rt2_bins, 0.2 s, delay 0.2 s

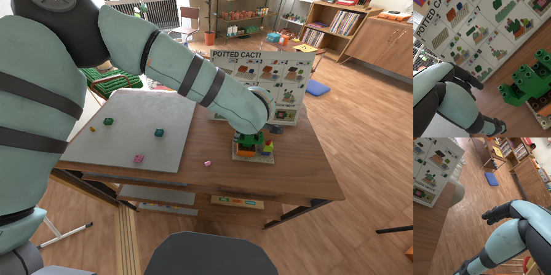R 448 -369 377, -8 3 -100, 90 -42 -8, 81, tips 13 -10 103, 18 89 104, 3 90 105. L 476 -39 143, 4 6 -100, -100 -8 -5, 38, tips 13 -5 105, 13 -75 106, 5 -36 63. Base. Head 7 43. Camera 147 8 500, 62 9 -78, 12 -99 -2

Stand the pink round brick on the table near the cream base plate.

0 128 128 128 128 128 128 0 128 128 128 128 128 128 128 128 128 122 136 120 144 133 139 181 128 131 128 128 128 128 128 128 128 128 128 128 128 128
